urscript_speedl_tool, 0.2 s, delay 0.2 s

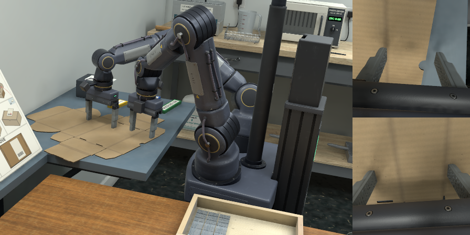R -217 603 1579, 0 100 0, -86 0 52, 105. L -62 581 1459, -4 100 3, 85 5 -52, 70. Base. Camera 617, 3 34 94, 100 -9 0

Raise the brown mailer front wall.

speedl(in_tool([0.000, 0.000, 0.000, 0.00, 0.00, 0.00]), a=5) # right
rq_move(12) # right
speedl(in_tool([-0.005, -0.010, 0.062, 0.00, 0.00, 0.00]), a=5) # left
rq_move(93) # left
set_base([0.000, 0.000, 0.00])
